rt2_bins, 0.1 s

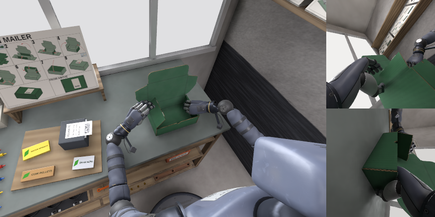R 602 -133 23, 72 8 -69, -4 100 7, 6, tips 14 34 124, 21 54 124, 4 56 124, -13 57 121, -28 58 109. L 576 101 104, 52 -80 -30, -7 31 -95, 41, tips 8 -27 121, 21 -83 125, 4 -83 125, -12 -83 122, -28 -85 109. Base. Camera 93 216 810, 55 -21 -81, -27 -96 7

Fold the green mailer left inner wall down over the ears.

0 128 128 128 128 128 128 255 128 128 128 128 128 128 128 128 128 128 128 128 128 128 128 128 128 127 131 128 129 136 128 129 128 128 128 128 128 128 128 128 128 128 128 128 128 128 128 128
